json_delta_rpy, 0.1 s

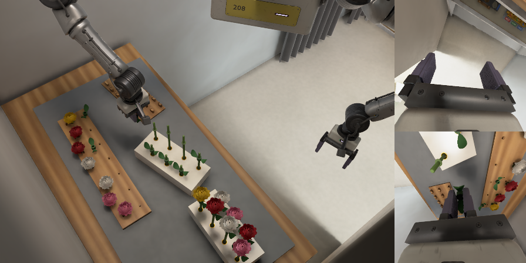R 293 -354 1025, 0 -1 -100, 80 -59 0, 15. L 253 338 956, 31 -14 -94, -42 -91 0, 94. Base. Camera 1001 1 2131, -53 -10 -84, -22 98 2

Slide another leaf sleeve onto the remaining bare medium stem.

{"right": {"position": {"x": 1.0, "y": 15.1, "z": 7.3}, "rotation": {"roll": 0.2, "pitch": 0.0, "yaw": 2.9}, "grip": 0.11}}
